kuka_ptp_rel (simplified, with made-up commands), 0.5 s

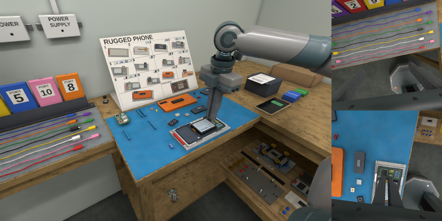R joints 127 70 -110 118 108 -97 -46, 469 -408 48, 1 0 -100, -100 -6 -1, 7. L joints 145 35 -123 92 132 -94 44, 554 248 227, 0 0 -100, 0 -100 0, 128. Torso joints 463. Base. Head -28 34. Camera 132 -43 385, 73 -39 -56, -47 -88 0

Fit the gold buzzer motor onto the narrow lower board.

R: PTP_REL {A1 -0.12, A2 0.39, A3 0.19, A4 0.25, A5 -0.18, A6 -0.18, A7 -0.24}
R: GRIP(4.8)
